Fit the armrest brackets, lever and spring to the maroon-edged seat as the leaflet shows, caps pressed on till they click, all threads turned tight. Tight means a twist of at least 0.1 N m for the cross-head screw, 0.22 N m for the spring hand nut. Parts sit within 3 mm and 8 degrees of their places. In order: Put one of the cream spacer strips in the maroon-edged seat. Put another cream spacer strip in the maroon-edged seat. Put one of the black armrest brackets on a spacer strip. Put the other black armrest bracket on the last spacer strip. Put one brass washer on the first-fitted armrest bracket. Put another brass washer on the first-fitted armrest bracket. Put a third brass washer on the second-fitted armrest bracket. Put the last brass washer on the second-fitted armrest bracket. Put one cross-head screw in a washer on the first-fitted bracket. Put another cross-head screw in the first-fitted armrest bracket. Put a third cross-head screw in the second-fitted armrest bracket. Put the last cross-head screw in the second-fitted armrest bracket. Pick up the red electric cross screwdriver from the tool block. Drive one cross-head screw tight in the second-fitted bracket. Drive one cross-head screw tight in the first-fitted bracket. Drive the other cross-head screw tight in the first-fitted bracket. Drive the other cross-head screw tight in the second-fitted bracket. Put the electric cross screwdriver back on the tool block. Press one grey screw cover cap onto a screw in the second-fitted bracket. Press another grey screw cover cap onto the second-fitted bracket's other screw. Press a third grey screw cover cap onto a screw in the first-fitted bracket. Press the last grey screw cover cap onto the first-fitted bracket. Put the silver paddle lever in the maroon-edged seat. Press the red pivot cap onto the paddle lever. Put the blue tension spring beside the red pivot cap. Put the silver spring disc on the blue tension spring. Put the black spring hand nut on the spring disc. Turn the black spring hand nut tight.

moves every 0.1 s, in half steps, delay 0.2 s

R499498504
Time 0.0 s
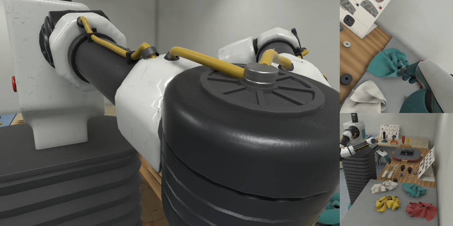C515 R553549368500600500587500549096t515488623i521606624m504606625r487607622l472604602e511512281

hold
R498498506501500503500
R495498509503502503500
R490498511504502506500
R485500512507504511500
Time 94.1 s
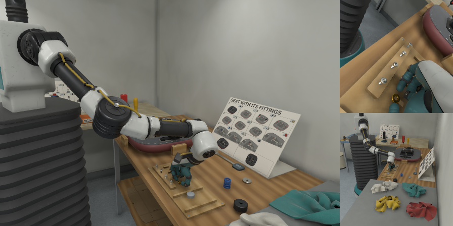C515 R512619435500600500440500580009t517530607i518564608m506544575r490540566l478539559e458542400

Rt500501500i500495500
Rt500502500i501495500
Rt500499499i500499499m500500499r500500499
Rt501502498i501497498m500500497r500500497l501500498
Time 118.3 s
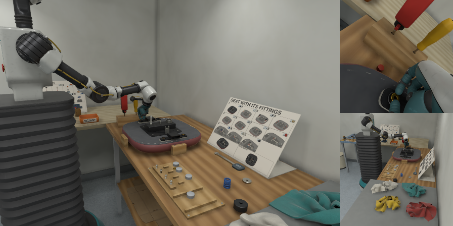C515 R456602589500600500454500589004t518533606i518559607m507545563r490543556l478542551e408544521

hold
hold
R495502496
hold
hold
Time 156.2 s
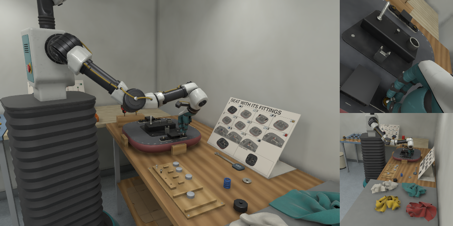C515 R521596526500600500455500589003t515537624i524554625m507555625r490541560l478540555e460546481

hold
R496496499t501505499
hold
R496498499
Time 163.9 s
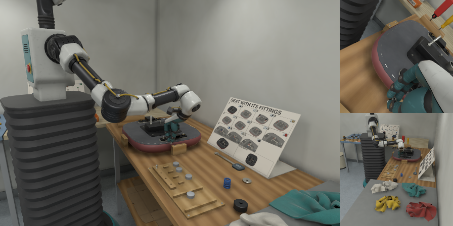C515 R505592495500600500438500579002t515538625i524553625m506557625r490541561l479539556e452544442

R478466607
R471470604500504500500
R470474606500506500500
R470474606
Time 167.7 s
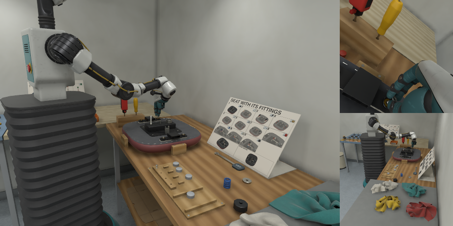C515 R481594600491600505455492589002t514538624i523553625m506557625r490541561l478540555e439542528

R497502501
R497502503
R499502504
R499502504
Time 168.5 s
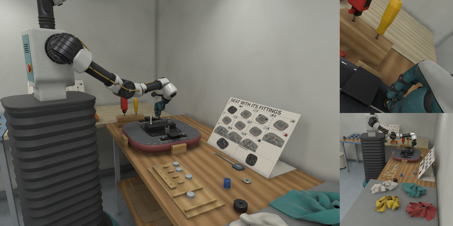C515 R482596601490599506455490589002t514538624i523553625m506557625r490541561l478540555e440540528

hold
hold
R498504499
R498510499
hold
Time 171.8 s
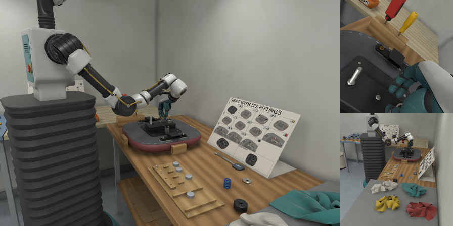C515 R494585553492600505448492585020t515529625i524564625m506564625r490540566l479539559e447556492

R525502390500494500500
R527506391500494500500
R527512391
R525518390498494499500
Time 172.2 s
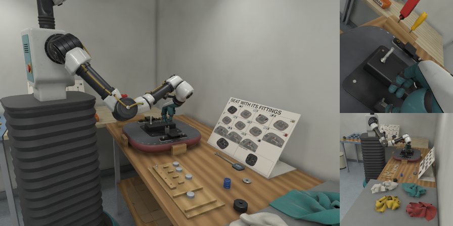C515 R499587530492600504444492583020t515529625i524564625m506564625r490540566l479539559e452554472

R520520390498492499500
R503520393499488497500
R483522394498482495500
R469524391498476495500
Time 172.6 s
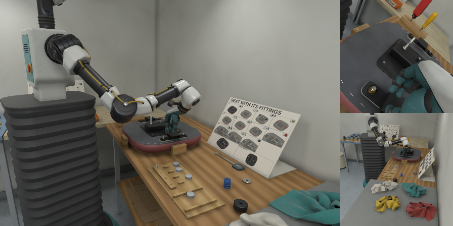C515 R504591508493600503440493579020t515529625i524564625m506564625r490540566l479539559e454549454

R466524394498476495500
R465526392498476495500
R466526394499476496500
R467526397499476496500
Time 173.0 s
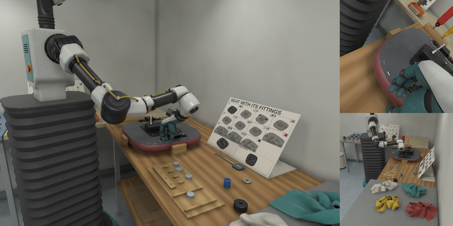C515 R497597486497600501427497568020t515529625i524564625m506564625r490540566l479539559e450541435

R469524404499478496500
R476516425499482497500
R483510452499488497500
R491504478
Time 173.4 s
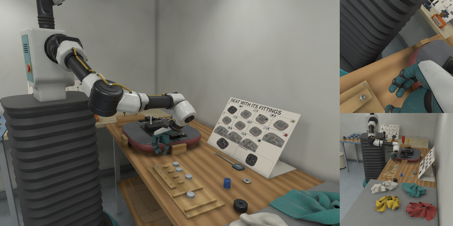C515 R492602466500600500417499556020t515529625i524564625m506564625r490540566l479539559e447529421

hold
hold
hold
hold
R490506492
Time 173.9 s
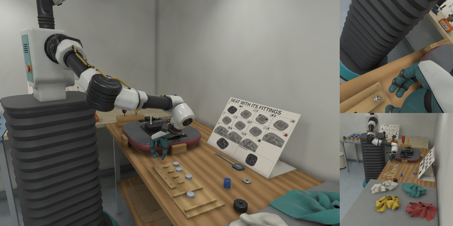C515 R491603463500600500416500554020t515529625i524564625m506564625r490540566l479539559e447527420

R484516486
R484526486
R489532490
R493532495
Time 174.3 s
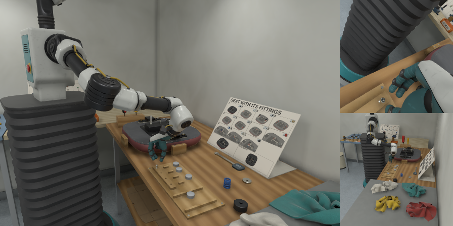C515 R489607461500600500416500555020t515529625i524564625m506564625r490540566l479539559e446527419

R496524501
hold
R497502501
hold
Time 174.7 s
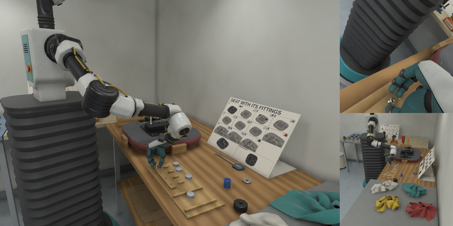C515 R488612460500600500416500555020t515529625i524564625m506564625r490540566l479539559e444533420

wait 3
R499496502
hold
R499496502
hold
R499496502
hold
hold
Rt500506500i500495500m500495500
hold
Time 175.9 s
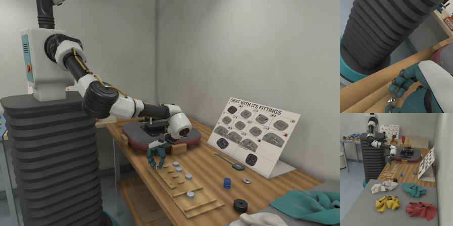C515 R488612460500600500416500555020t515529625i524564625m506564625r490540566l479539559e444533421

Rt500506500i500495500m500495500
Rt500505500i500494500m500495500
Rt500505500i500495500m500495500
Rt500505500i499494500m500495500
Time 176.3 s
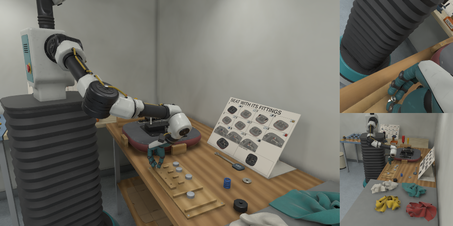C515 R488612460500600500416500555007t515536625i524558626m506558625r490540566l479539559e444533421

Rt500502499i499498499m500499499
Rt500506498i499497499m500499499r500500499l500500499
R497492501r500500497l500500498
R497484503t501506498l500500497
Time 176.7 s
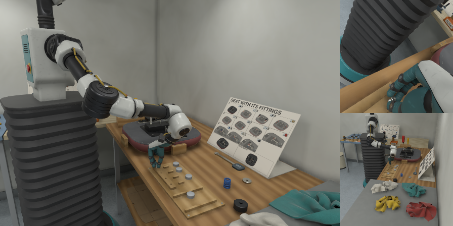C515 R488612460500600500416500555003t515537625i524555626m506556625r490540566l479539559e444533421

R499474502m500498499r500500497
R499468502
R499464502
R497468501t501504499r500501499l501501499
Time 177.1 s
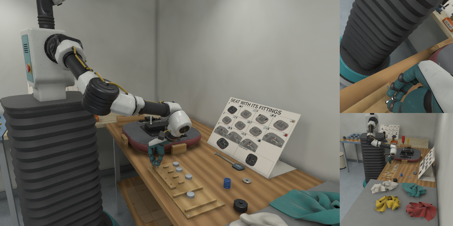C515 R488608460500600500416500555003t515538624i524556626m506556625r490540562l478539556e445528419

R497478501
R497488501
hold
hold
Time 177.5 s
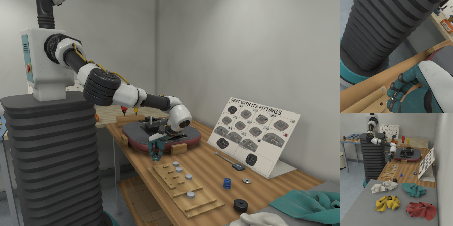C515 R488604460500600500416500555003t515538624i524556626m506556625r490541561l479540555e447522417

hold
B499499503
B494496512
B487492525
B480487538
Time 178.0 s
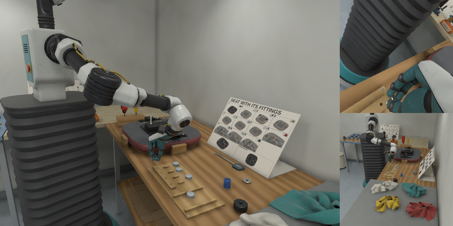C515 R488604461500600500416500554003t515538624i524556626m506556625r490541561l479540555e448522417

B475483548
B472480556
B468477563
B467476567
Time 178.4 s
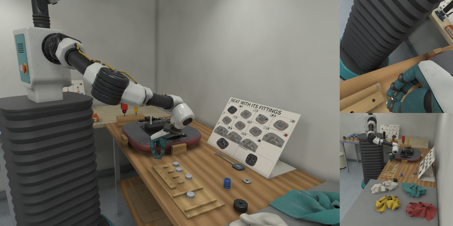C515 R490604466500600500410500543003t515538624i524556626m506556625r490541561l479540555e458522418

B466475569
Rt499504498i499496498 B466475567
B468477563
B472480557
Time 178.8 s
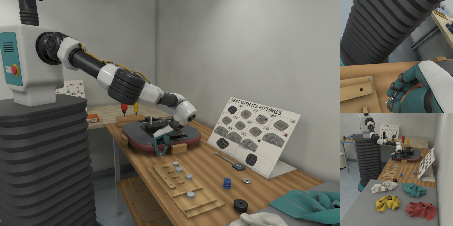C515 R493604475500600500403500524002t515538624i524556626m506556625r490541561l479540555e470522421

B477484547
Rt501504499i500498499 B482488535
B488492523
B495496510
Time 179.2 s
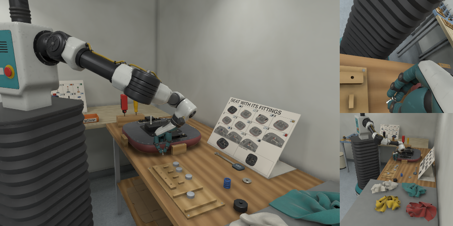C515 R494604482500600500400500508002t514538624i524555625m506556625r490541561l479540555e479522425

hold
hold
hold
hold
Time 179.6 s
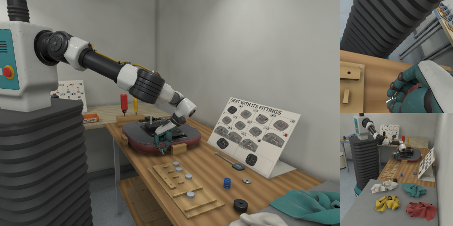C515 R494604483500600500400500506002t515538624i525555625m506556625r490541561l479540555e481522425

hold
R494486511500502500500
R489472526500504500500
R480452548500506500500
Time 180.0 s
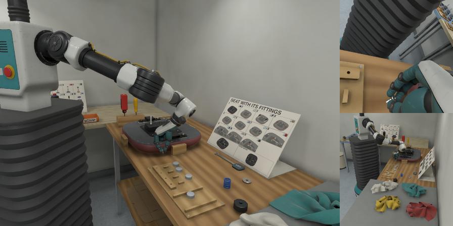C515 R494604483500600500400500506002t515538624i525555625m506556625r490541561l479540555e481522425

R472440566500510500500
R466440583500512500500
R462450593500514500500
R460456598500514500500
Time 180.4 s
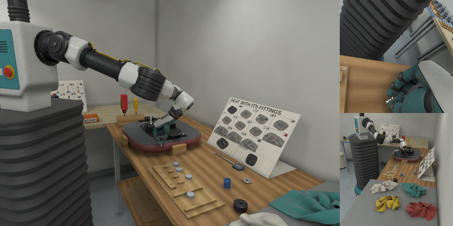C515 R490595494500600500401500511002t515538624i525555625m506556625r490541561l479540555e481523429

R462456601500514500500
R462456601500514500500
R460456598500514500500
R460456598501516498500
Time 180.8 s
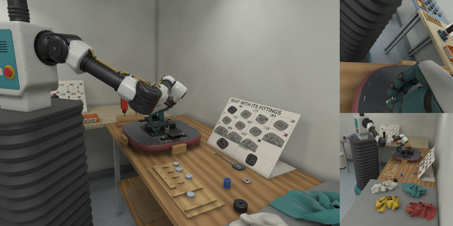C515 R483586514500600500402500521002t515538624i525555625m506556625r490541561l479540555e475539443

R460456598501516498500
R460456598500514500500
R460460598502514501500
R460482598502514501500
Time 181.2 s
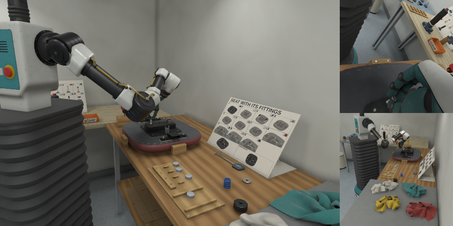C515 R475577534500600500405500531002t515538624i525555625m506556625r490541561l479540555e466549464

R460510598501514498500
R460532598501514498500
R462540595501514498500
R462546593501516498500
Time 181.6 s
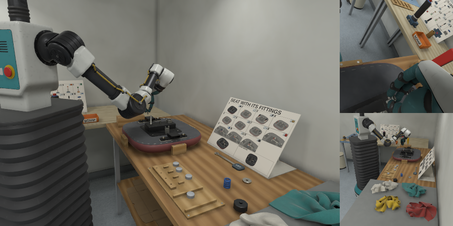C515 R468576555499600500409500541002t515538624i525555625m506556625r490541561l479540555e453553486

R462546593501516498500
R465546592503514499500t501504500i499498500m500497499
R467544586503512499500
R475536563503510497500
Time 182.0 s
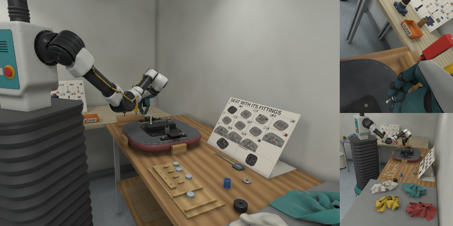C515 R460585575499600499413500550002t515538624i525555625m506556625r490541561l479540555e442549502

R484526539503506497500
R494514517
hold
hold
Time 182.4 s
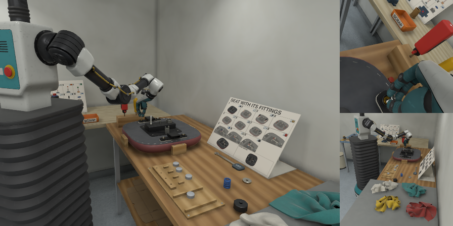C515 R456593587500600499416500555002t515538625i524555626m506555625r490541561l479540555e437544509

hold
hold
hold
hold
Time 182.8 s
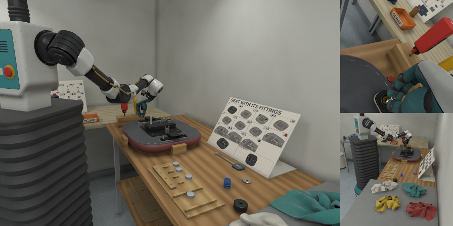C515 R456593587500600500416500555002t515538625i524555626m506555625r490541561l479540555e437544509

R497496497
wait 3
R499498497501500503500
R499500497502500507500
R499500497501500509500
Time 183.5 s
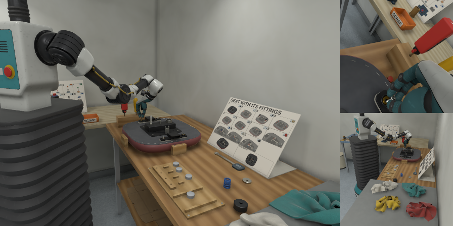C515 R456593587500600500416500555002t515538625i524555626m506555625r490541561l479540555e438544509

R499500497503500510500
R499500497504500508500
R499500497502500507500
R496502501
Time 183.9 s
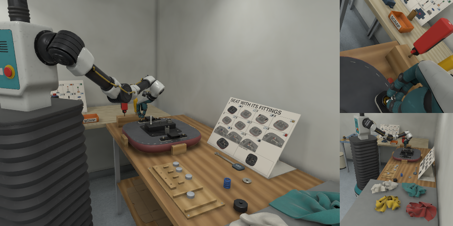C515 R456594587494600502417494555002t515538625i524555626m506555625r490541561l479540555e440543508

R497502503501500503500
R495504502
R497502501
R496500501
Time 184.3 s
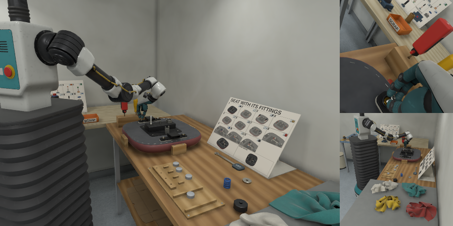C515 R456595587490600503417491555002t515538625i524555626m506555625r490541561l479540555e440542509

R496500501
R496500499
R498502499t500504498m500499499
hold
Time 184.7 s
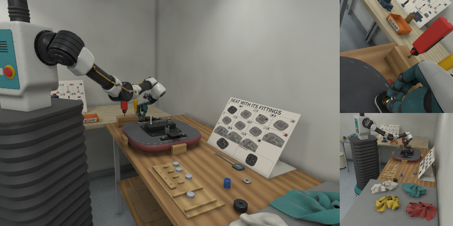C515 R456596588490600503417491555002t515538625i524555626m506555625r490541561l479540555e440541510

hold
hold
R497496497
hold
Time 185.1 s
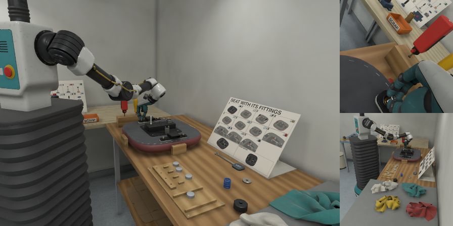C515 R456597588490600503417491555002t515538624i524555626m506555625r490541561l479540555e440541510

hold
R498502499
R498508499
hold
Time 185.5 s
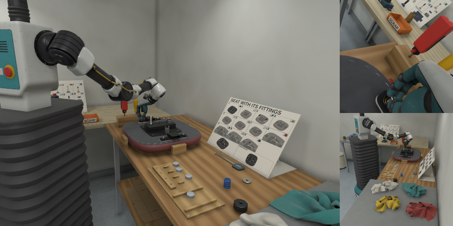C515 R456597588490600503417491555002t515538624i524555626m506555625r490541561l479540555e440541510

R497502497501500498500t500504499
hold
hold
hold
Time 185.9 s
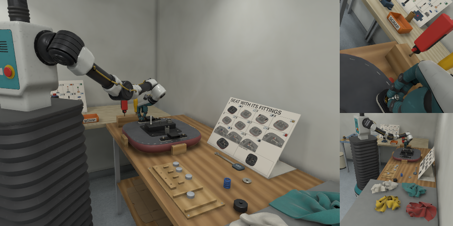C515 R456598588491600503417491555000t515540624i524553625m506554624r490541561l479540555e440541510

Rt500501500i500501500m500501501
Rt500497500i500505500m500505501r500500502l500500501
Rt500491500i501509500m500509501l500500502
Rt500490501i501510501m500510501r500500502l500500503
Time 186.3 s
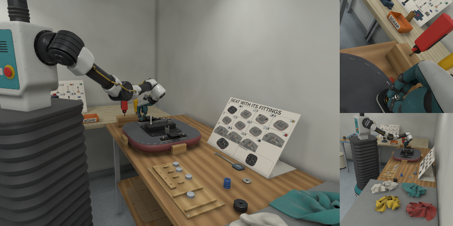C515 R456598588491600503417491555000t515540624i523554625m506555624r490541562l479540555e440541510

Rt500490501i500510501m501508501r500500502
Rt500495500i500509501r500500502
Rt500499500i500506501m500501500r500500502l500499501
Ri500500501m500499500
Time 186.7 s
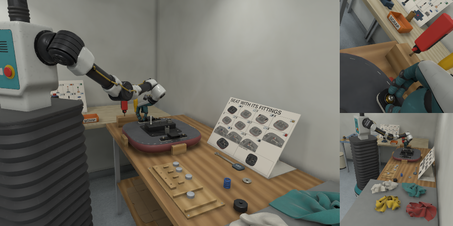C515 R456598588491600503417491555021t515529624i524565625m507565625r490541564l479540558e440541510

Ri500498500
hold
hold
hold
R498490499
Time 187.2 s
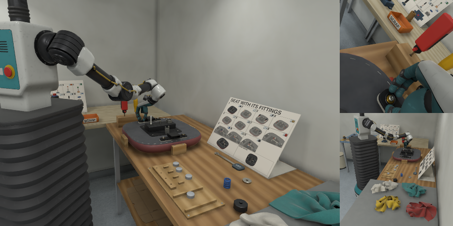C515 R456598588491600503417491555020t515529624i524564625m507564625r490541566l478539559e440541510

R498480499
R499470504499500497500
R500466513497500490500
R501464520496500488500
R501472520496500488500
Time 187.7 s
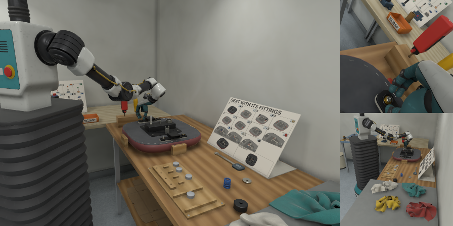C515 R456595588492600502417492555020t515529624i524564625m507564625r490541566l478539559e440540511

R502480513497500490500
R501490504
hold
hold
